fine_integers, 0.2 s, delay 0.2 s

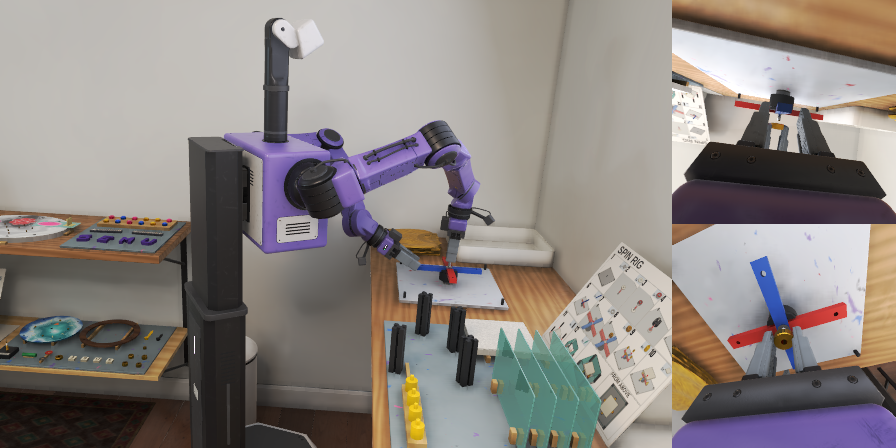R 567 -117 99, -5 4 -100, -62 -78 0, 26. L 476 -60 71, 72 -44 -53, 52 86 0, 40. Base. Camera -494 -1383 666, 45 85 -29, 89 -45 5
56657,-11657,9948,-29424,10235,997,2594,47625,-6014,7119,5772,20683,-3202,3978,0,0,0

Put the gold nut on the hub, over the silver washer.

56669,-11680,8241,-29412,10240,988,8,49488,-7171,5790,5700,20688,-3171,3978,0,-1,-1
